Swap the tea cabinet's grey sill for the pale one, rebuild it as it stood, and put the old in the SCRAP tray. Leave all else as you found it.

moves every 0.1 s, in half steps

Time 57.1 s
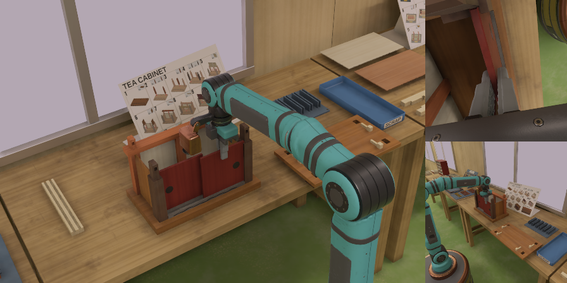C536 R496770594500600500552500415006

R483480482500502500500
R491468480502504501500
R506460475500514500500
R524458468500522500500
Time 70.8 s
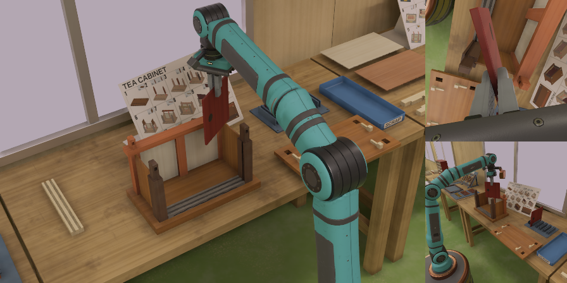C536 R494724612500600500410500543006

R576494612502462499500
R575508614502464499500
R571522613502464499500
R568530614502464499500
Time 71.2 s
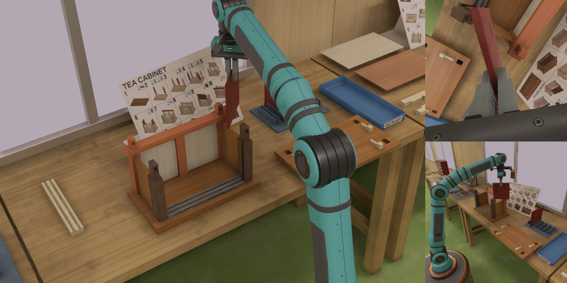C536 R505724629500600500403500525006

R565538612500464500500
R564542613500466500500
R563548612500466500500
R561550611502466498500
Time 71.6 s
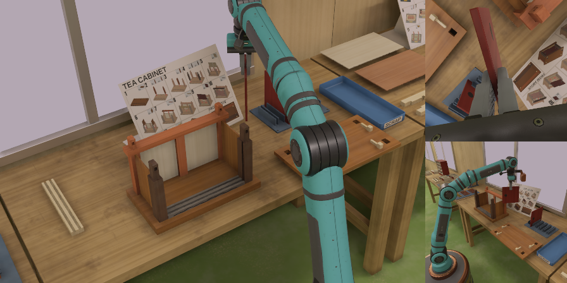C536 R518732652499600499400499501006

R555554607502464498500
R552560606502464498500
R550566605500464500500
R549570605500464500500
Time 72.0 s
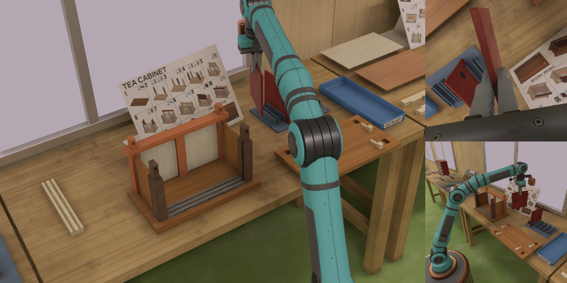C536 R527742671500600500402500479006

R548574602500464500500
R544576599502464501500
R543576594502466501500
R538574585502468501500
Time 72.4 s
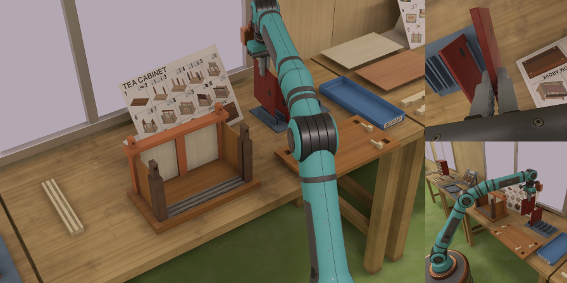C536 R535756688500600500409500459006

R530560566500476500500
R520544544501482498500
R509522521
hold
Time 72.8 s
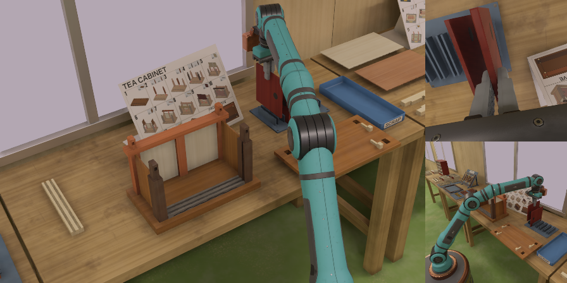C536 R539765698500600500414500448006

hold
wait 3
R498496496
hold
R496496495
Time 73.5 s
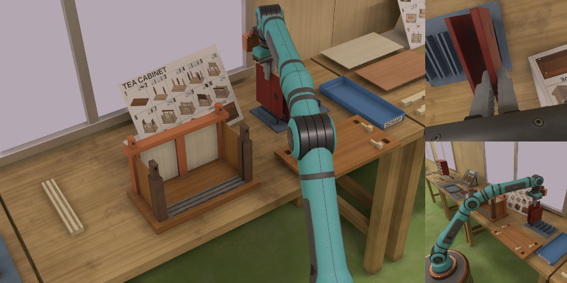C536 R539765698500600500415500448006

hold
hold
hold
R499504497
R499512497
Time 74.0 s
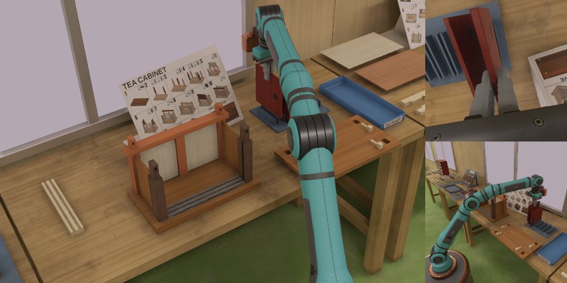C536 R539766698500600500415500448006

R499518497
R499520497
R499526497
R499532497
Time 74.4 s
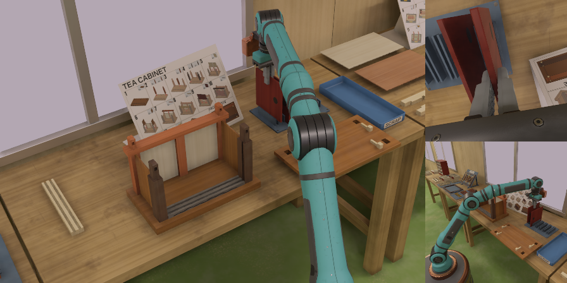C536 R539771698500600500415500448006

R499534497
R498530496
R498520496
hold
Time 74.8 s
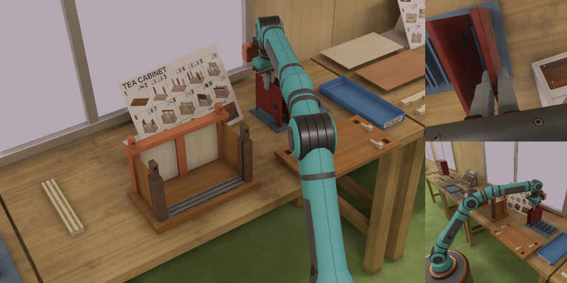C536 R539776698500600500415500448006

R499500497
hold
hold
R499496497500500500518
hold
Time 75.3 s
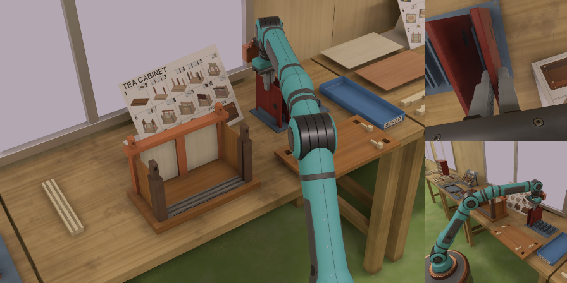C536 R539776698500600500415500448018

hold
hold
R499490497
R499474497
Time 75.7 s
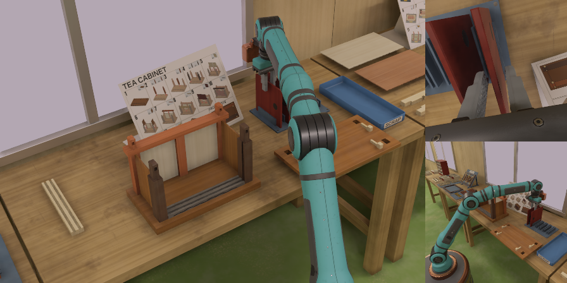C536 R539776698500600500415500448024

R497452493500498500500
R494432487500494500500
R487424468502486501532
R477428443500476500500
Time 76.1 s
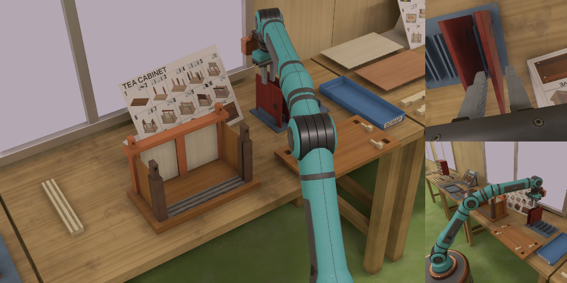C536 R538767697500600500416500445032

R464440416500468500500
R454450396500464500500
R447462384500462500500
R444472376500460500500
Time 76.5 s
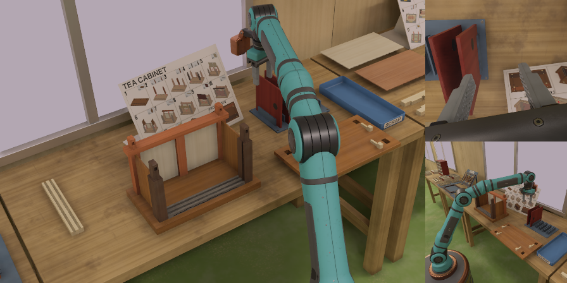C536 R531758681500600500429500429056

R440484373500460500500
R441490373500462500500
R440492372498462501500
R441494373498462501500
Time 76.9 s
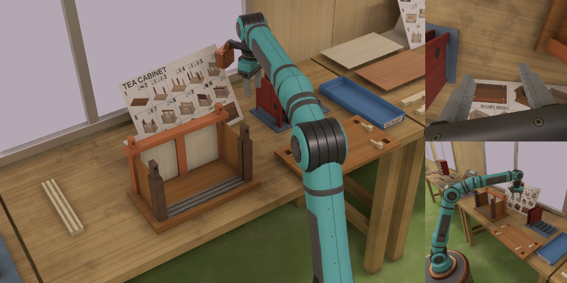C536 R521756659500600501448501415056

R441498374498462501500
R441500373500462500500
R441502373500462500500
R441502373500462500500
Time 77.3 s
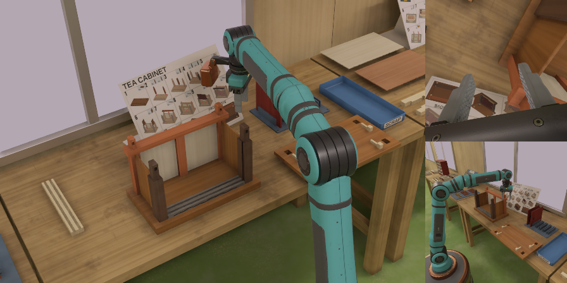C536 R511756638501600501469501405056

R440506377499460503500
R440512377499460502500
R440520377498458500500
R439528379498456500500
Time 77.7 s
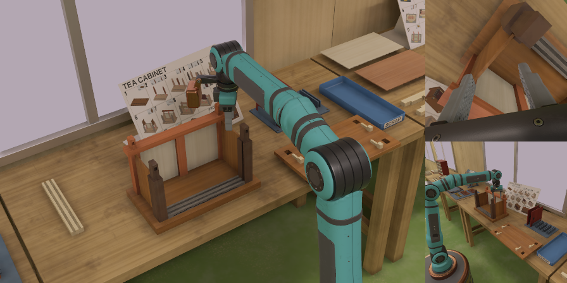C536 R501758617500600501492501400056

R437540388498456500500
R437556401498454502500
R441574414500454502500
R447590427500454502500
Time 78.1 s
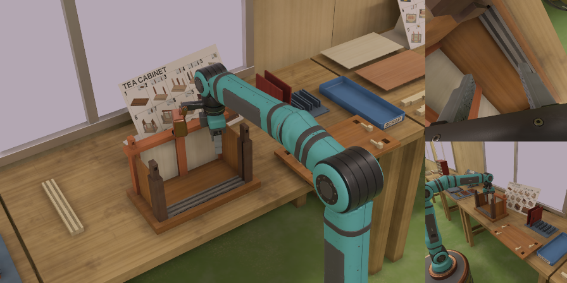C536 R490767599500600500520500402056

R455600440500454502500
R462604450498456501500
R471592460500462500500
R482572471500470500500
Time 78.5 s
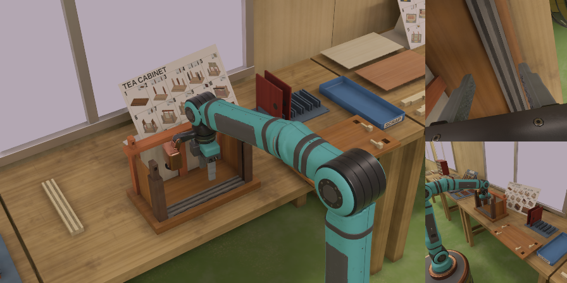C536 R483785590500600500545500411056

R489544481500482500500
R496522491499490502500
hold
hold
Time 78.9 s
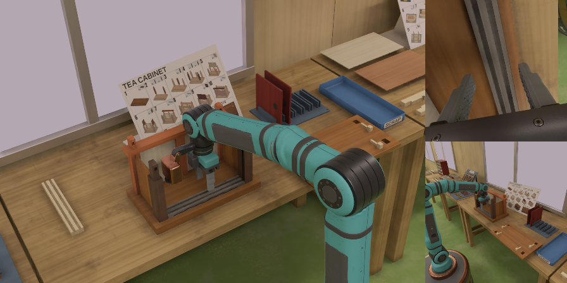C536 R481791588500600500552500415056

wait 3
R503498499
R504498500
hold
hold
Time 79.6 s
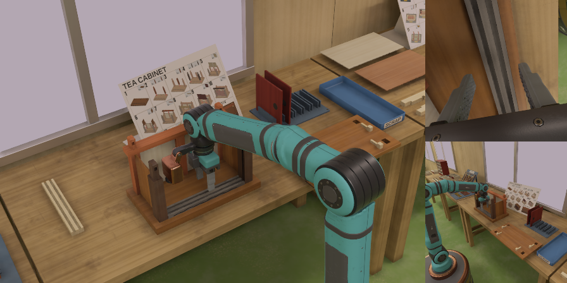C536 R481791588500600500552500415056

hold
R501508498
R501522498
R501544498
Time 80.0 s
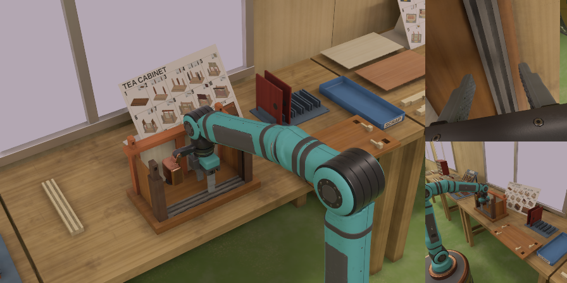C536 R481793588500600500552500415056

R503556499
R503556499
R503544499
R501524498
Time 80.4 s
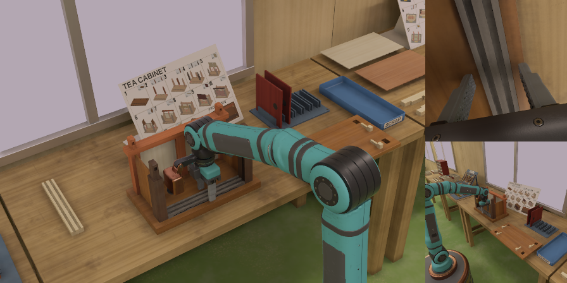C536 R482803588500600500552500415056

hold
hold
R501498498500500500460
R501498498500500500460
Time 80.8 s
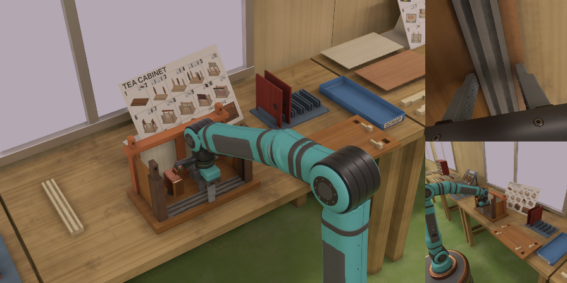C536 R481804588500600500552500415040

R500498500500500500460
R501498498500500500490
R501498498500500500490
R503498499500500500490
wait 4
R501490498
R501484498
